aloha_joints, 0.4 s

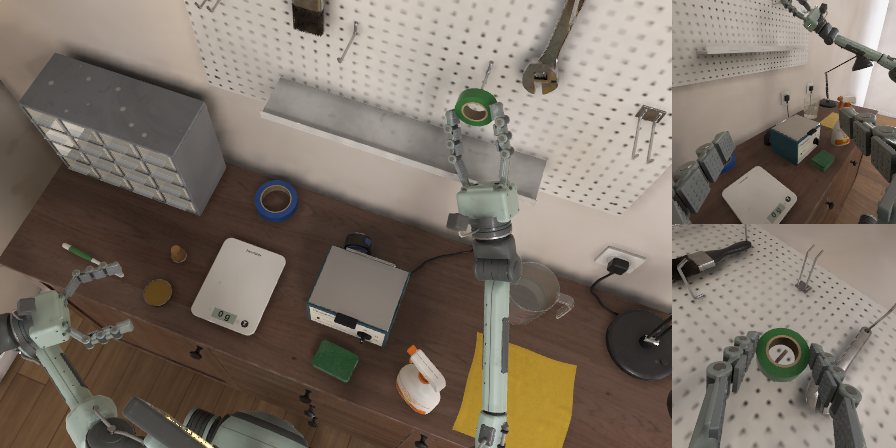R joints -42 138 64 63 -103 -21 3, 722 -238 667, 64 46 61, 5 -82 57, 60. L joints 54 59 35 130 -66 87 33, 329 245 397, 67 -74 -7, -72 -66 20, 116. Torso joints 281. Camera 142 -235 1442, 39 15 -91, 36 -93 0
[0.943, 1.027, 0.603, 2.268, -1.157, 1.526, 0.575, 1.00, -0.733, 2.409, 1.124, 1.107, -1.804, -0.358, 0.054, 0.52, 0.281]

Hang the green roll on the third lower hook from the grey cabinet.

[0.943, 1.027, 0.602, 2.268, -1.156, 1.526, 0.575, 1.00, -0.778, 2.468, 1.093, 1.005, -1.815, -0.416, 0.094, 0.40, 0.281]
